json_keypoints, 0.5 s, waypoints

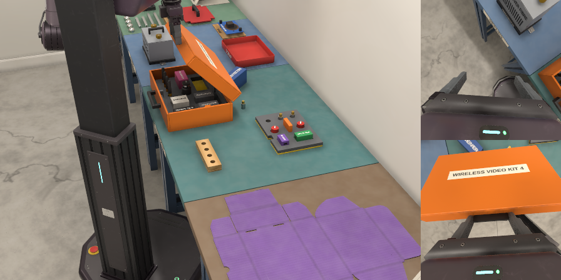R 274 -58 1076, 2 -2 -100, -76 -65 0, 80. L 337 338 969, 34 0 -94, 0 -100 0, 110. Base. Camera -1229 -908 1817, 74 36 -57, 42 -91 -3
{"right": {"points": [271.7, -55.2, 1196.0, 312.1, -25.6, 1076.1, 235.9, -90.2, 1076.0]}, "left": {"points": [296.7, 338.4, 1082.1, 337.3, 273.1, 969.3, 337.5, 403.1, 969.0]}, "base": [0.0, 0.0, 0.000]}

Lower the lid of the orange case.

{"right": {"points": [226.0, -2.5, 1101.3, 259.7, 26.3, 981.5, 192.7, -30.8, 981.2]}, "left": {"points": [297.6, 338.1, 1081.8, 338.0, 272.9, 968.9, 338.3, 402.9, 968.8]}, "base": [-0.1, 0.0, 0.000]}
